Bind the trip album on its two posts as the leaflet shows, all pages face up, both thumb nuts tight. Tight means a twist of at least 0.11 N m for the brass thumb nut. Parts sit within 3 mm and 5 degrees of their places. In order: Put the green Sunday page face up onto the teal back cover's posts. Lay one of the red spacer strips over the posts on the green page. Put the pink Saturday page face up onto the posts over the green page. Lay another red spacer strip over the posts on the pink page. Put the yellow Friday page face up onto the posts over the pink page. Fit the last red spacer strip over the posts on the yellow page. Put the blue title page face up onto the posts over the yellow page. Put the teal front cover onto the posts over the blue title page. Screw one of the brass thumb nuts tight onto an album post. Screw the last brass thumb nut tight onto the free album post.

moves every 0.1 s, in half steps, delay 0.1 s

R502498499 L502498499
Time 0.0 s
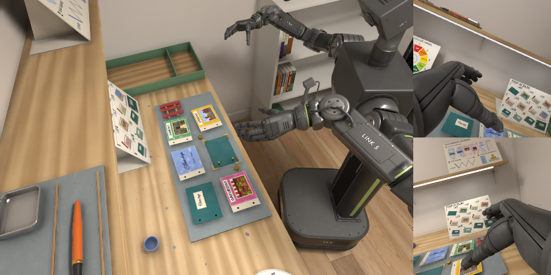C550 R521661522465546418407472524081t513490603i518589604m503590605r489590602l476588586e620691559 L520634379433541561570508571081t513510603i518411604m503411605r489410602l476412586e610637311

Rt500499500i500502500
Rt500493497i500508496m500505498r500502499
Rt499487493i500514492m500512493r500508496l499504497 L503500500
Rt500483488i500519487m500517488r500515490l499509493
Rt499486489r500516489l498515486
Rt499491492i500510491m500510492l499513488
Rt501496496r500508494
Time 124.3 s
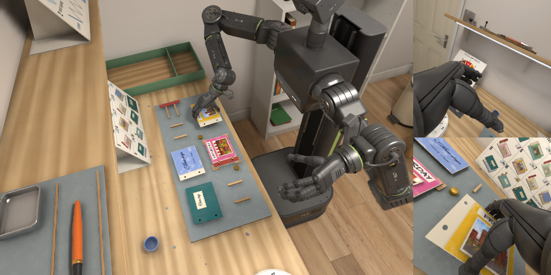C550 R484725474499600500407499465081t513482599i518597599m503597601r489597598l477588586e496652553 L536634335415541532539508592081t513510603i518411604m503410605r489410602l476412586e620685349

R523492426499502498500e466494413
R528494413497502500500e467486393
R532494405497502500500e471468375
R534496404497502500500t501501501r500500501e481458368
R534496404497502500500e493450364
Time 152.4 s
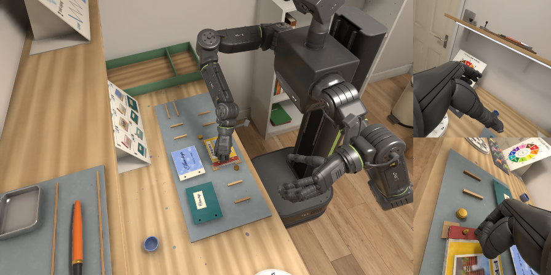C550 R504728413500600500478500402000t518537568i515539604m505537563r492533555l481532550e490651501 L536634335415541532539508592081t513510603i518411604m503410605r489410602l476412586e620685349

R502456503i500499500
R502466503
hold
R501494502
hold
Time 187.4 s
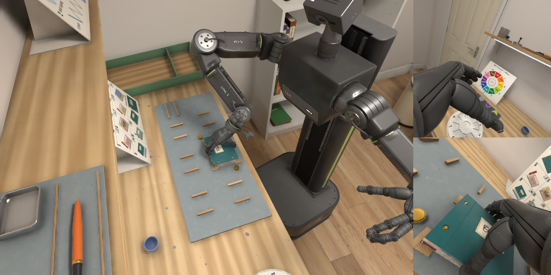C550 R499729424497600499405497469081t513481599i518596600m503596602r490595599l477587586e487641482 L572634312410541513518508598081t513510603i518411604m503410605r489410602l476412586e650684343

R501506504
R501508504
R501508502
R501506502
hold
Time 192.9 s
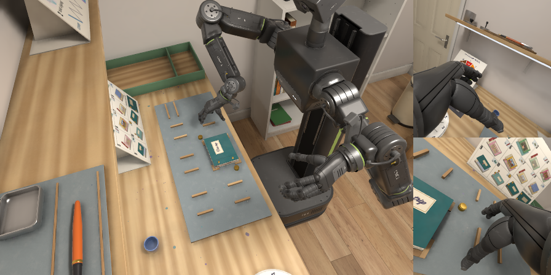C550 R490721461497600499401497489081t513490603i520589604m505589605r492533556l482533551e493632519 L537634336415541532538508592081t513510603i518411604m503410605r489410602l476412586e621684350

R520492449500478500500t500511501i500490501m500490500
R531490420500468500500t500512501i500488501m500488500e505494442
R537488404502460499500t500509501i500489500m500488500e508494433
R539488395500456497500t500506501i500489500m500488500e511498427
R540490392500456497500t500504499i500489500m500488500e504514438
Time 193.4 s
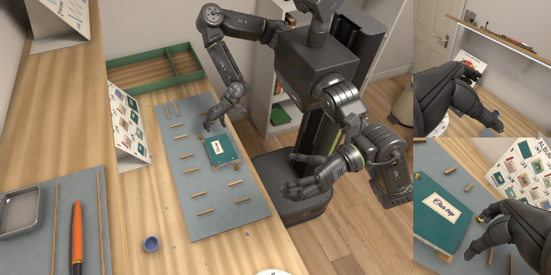C550 R495720449497600500404497474063t513501606i520576606m505577605r492533556l482533551e494631511 L537634336415541532538508592081t513510603i518411604m503410605r489410602l476412586e621684350

R540494392499456498500t500502498i500490500m500495500e500530443
R540498392499456498500t500506499i500496500m500495500e497546448
R539500390499454498500m500499500e498550450
R539502390499454498500i500497499m500496499r500500499l500500499e506544441
R540506392499454498500i500499500m500498500r500501500e515532435
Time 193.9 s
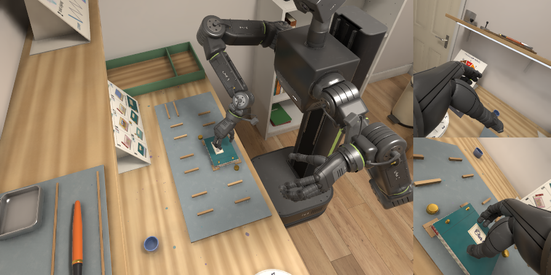C550 R503719425499600501417499444043t513509605i520565606m505566605r492533556l482533551e494637498 L537634336415541532538508592081t513510603i518411604m503410605r489410602l476412586e621684350

R541508393497456500500m501500500e516538437
R536508407497462500500t500505500i500498500m500499500r500500499l500500499e509552451
R529506427497464500500t500502500i501500500r500499500l500500501e502562469
R515504457499440498500t500502500i500499500m500499500l500500501e489550505
R507504482499410498500t500502500i500501500r500500501e484520529
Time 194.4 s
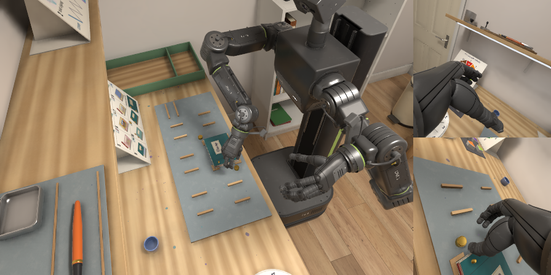C550 R511721402500600501441500419037t513513604i520563605m505563605r492533555l482533550e497646486 L537634335415541532538508592081t513510603i518411604m503410605r489410602l476412586e621684350

R500502497499394498500
R500500503497394500500
R498496501497398500500e490518520
R497494500497402500500e485574523
R498496501496402498500
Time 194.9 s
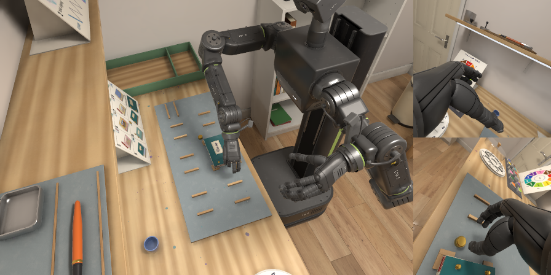C550 R512721401499600502512502401036t513515604i520563605m505563605r492534556l482533551e494648491 L537634335415541532538508592081t513510603i518411604m503410605r489410602l476412586e621684350

R498498504498392497500
R499500506498382497500e520580456
R502500503499374498500
R504498502499374498500
R504496502499406498500
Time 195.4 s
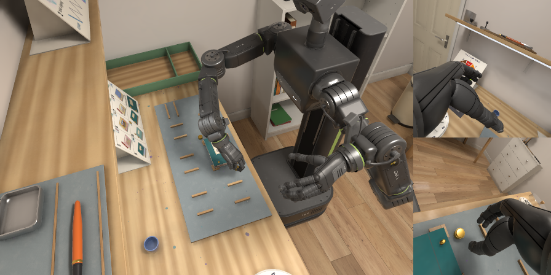C550 R511721401499600501576501435036t513515604i520563605m505563605r492534556l482533551e495666487 L537634336415541532538508592081t513510603i518411604m503410605r489410602l476412586e621684350

R504496502499448498500
R502498503500480500500
hold
hold
hold
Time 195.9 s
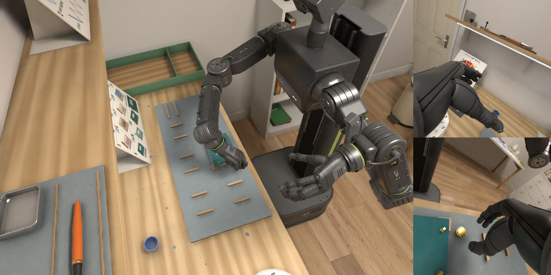C550 R512721401501600500596499471036t513515604i520563605m505563605r492534556l482533551e501669477 L537634336415541532538508592081t513510603i518411604m503410605r489410602l476412586e621684350

R510522517e493502510
R517542530500500503500e487514527
R514548529e489518523
R509540519e498522511
R503530508
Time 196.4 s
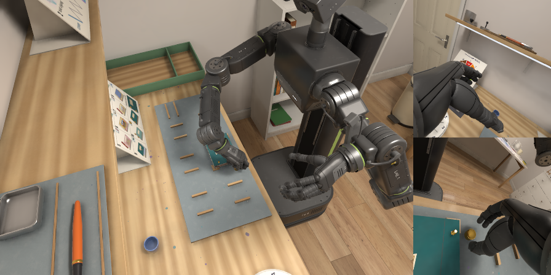C550 R513727405499600500596500472036t513515604i520563605m505563605r492534556l482533551e499671481 L537634336415541532538508592081t513510603i518411604m503410605r489410602l476412586e621684350

R502522503
R501514502
hold
hold
hold
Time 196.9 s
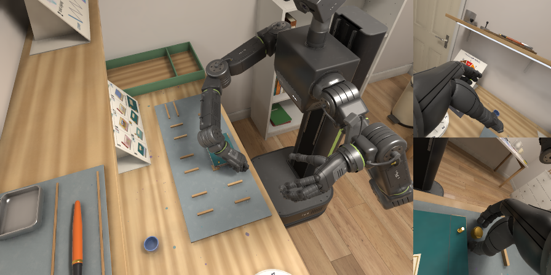C550 R514731405500600500596500471036t513515604i520563605m505563605r492534556l482533551e500674481 L537634336415541532538508592081t513510603i518411604m503410605r489410602l476412586e621684350

hold
Rt500505500i500495500m500495500
hold
Ri500495500m500495500
Rt499504500i500495500m500495500
Rt499504500i500495500m500495500
Rt500504500i500495500m500495500
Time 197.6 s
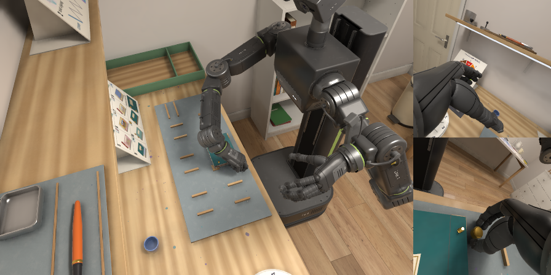C550 R514731405499600500596500471026t513520604i520558605m505558605r492534556l482533551e500674481 L537634336415541532538508592081t513510603i518411604m503410605r489410602l476412586e621684350

Rt500504500i500495500m500495500
Rt500504500i500495500m500495500
Ri500499500m500495500
Rt500502499i500498499m500499499l500500499
Rt501507498i499496499m500498499r500500499
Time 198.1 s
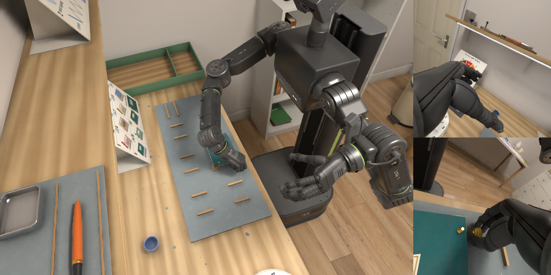C550 R514731405500600500596500471015t512524605i520552606m505551606r492534556l482533551e500674481 L537634336415541532538508592081t513510603i518411604m503410605r489410602l476412586e621684350

Rt501512497i499494498m500496498r500500497l501500498
R502494503t501509498i499495499m500497499l501500498
R502488503t501509497i499494498m500496498
R502478503r500500498l500500498
R501468502r500500498
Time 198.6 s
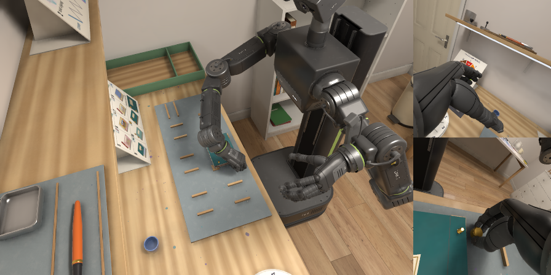C550 R514731405499600500596500471014t512525604i520552606m506551605r492534553l482533548e500673481 L537634335415541532538508592081t513510603i518411604m503410605r489410602l476412586e621684350

R501460502t501510498r500500498l500500498
R501454502r500500498l501500498
R501458502r500500498
R501472504t501511497r500500498l500501498
R502488503r500501498
